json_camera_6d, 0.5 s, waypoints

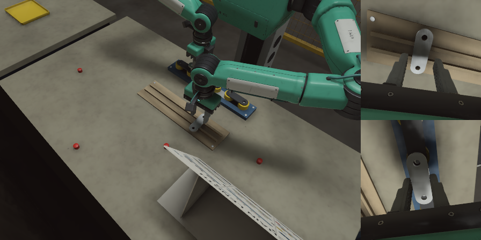R 72 -207 992, -4 60 80, 67 -58 47, 29. L 66 -15 869, -2 59 81, -79 -50 35, 42. Base. Camera 742, 2 -60 -80
{"right": {"position": [0.072, -0.207, 0.992], "rotation": [-0.742, -0.550, 0.383, 0.669, -0.576, 0.469], "gripper": 0.029}, "left": {"position": [0.066, -0.015, 0.869], "rotation": [-0.613, 0.629, -0.477, -0.790, -0.505, 0.349], "gripper": 0.042}, "base": [0.000, 0.000, 0.000]}

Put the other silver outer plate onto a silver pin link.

{"right": {"position": [0.072, -0.202, 0.998], "rotation": [-0.742, -0.550, 0.383, 0.669, -0.576, 0.469], "gripper": 0.018}, "left": {"position": [0.065, -0.003, 0.884], "rotation": [-0.622, 0.623, -0.475, -0.783, -0.511, 0.356], "gripper": 0.042}, "base": [0.000, 0.000, 0.000]}
